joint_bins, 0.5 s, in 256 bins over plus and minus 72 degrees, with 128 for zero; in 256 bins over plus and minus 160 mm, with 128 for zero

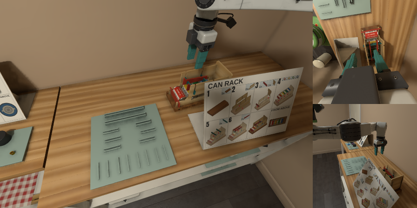R joints 60 99 -95 100 98 -83 -44, 863 -169 292, 0 1 -100, 99 -12 0, 52. Torso joints 577. Base. Camera 510 162 612, 56 -27 -79, -43 -90 0

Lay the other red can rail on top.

128 128 128 129 127 128 129 255 128 128 128 128
